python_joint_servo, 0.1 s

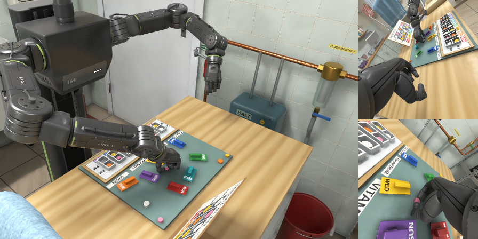R joints 87 29 -110 84 111 -35 -34, 542 -30 10, 0 0 -100, 25 97 0, 4, tips 14 26 90, 15 51 91, 5 36 61, -9 33 55, -18 33 50. L joints 115 78 -119 106 118 -54 -44, 469 316 132, 0 0 -100, -50 87 0, 10, tips 15 -24 91, 15 -55 92, 5 -36 62, -8 -34 55, -18 -33 50. Torso joints 696. Base. Camera 967 -589 699, -47 68 -57, 80 60 5
right.servo_j([1.526, 0.510, -1.915, 1.474, 1.929, -0.616, -0.586])
right.gripper.move(0.004)
right.move_thumb(0.014, 0.026, 0.090)
right.move_index(0.015, 0.051, 0.091)
right.move_middle(0.005, 0.036, 0.061)
right.move_ring(-0.009, 0.033, 0.055)
right.move_little(-0.018, 0.033, 0.050)
left.servo_j([2.004, 1.370, -2.085, 1.847, 2.056, -0.945, -0.760])
left.gripper.move(0.010)
left.move_thumb(0.015, -0.024, 0.091)
left.move_index(0.015, -0.055, 0.092)
left.move_middle(0.005, -0.036, 0.062)
left.move_ring(-0.008, -0.034, 0.055)
left.move_little(-0.018, -0.033, 0.050)
torso.move(0.696)
base.move(0.000, 0.000, 0.000)

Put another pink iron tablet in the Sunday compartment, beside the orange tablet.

right.servo_j([1.530, 0.508, -1.917, 1.476, 1.926, -0.617, -0.577])
right.gripper.move(0.003)
right.move_thumb(0.014, 0.027, 0.089)
right.move_index(0.015, 0.049, 0.090)
right.move_middle(0.005, 0.036, 0.059)
right.move_ring(-0.009, 0.033, 0.053)
right.move_little(-0.017, 0.033, 0.048)
left.move_thumb(0.015, -0.023, 0.091)
